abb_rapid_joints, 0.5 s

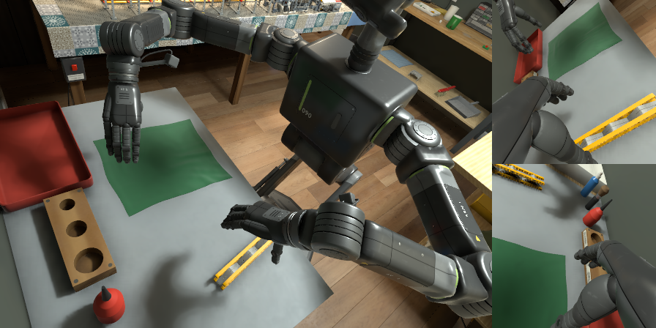R joints 93 55 -74 93 103 -68 -24, 540 -220 130, 0 0 -100, 50 87 0, 96, tips 15 -12 123, 21 106 124, 4 106 125, -13 107 122, -28 104 102. L joints 91 52 -72 105 108 -70 -36, 465 143 128, 5 0 -100, -7 100 0, 96, tips 15 12 123, 21 -106 124, 4 -106 125, -13 -107 122, -28 -104 102. Torso joints 203. Base. Camera 773 253 672, -58 -37 -73, -72 65 24
T_ROB_R: MoveAbsJ [93.0,55.3,-74.4,93.2,102.5,-67.7,-24.1], vmax, fine, tool0;
T_ROB_R: g_MoveTo 96.0;
T_ROB_R: Set_thumb [15.0,-12.1,123.1];
T_ROB_R: Set_index [21.1,105.7,124.2];
T_ROB_R: Set_middle [4.0,106.4,125.3];
T_ROB_R: Set_ring [-12.5,106.7,121.6];
T_ROB_R: Set_little [-28.2,104.4,102.2];
T_ROB_L: MoveAbsJ [91.0,52.0,-72.2,105.1,107.8,-70.5,-35.9], vmax, fine, tool0;
T_ROB_L: g_MoveTo 96.0;
T_ROB_L: Set_thumb [15.1,12.0,123.1];
T_ROB_L: Set_index [21.1,-105.7,124.2];
T_ROB_L: Set_middle [4.0,-106.2,125.3];
T_ROB_L: Set_ring [-12.5,-106.9,121.6];
T_ROB_L: Set_little [-28.2,-104.4,102.2];
Set_torso [202.6];
Set_base [0.0,0.0,0.0];

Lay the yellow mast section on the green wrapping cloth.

T_ROB_R: MoveAbsJ [93.0,55.3,-74.4,93.1,102.5,-67.6,-24.2], vmax, fine, tool0;
T_ROB_R: Set_thumb [14.9,-12.0,123.1];
T_ROB_R: Set_index [21.1,105.6,124.3];
T_ROB_R: Set_middle [3.9,106.3,125.3];
T_ROB_R: Set_ring [-12.6,106.7,121.6];
T_ROB_R: Set_little [-28.2,104.3,102.2];
T_ROB_L: MoveAbsJ [90.2,53.1,-71.4,105.3,110.6,-72.9,-36.7], vmax, fine, tool0;
T_ROB_L: Set_thumb [15.0,12.0,123.1];
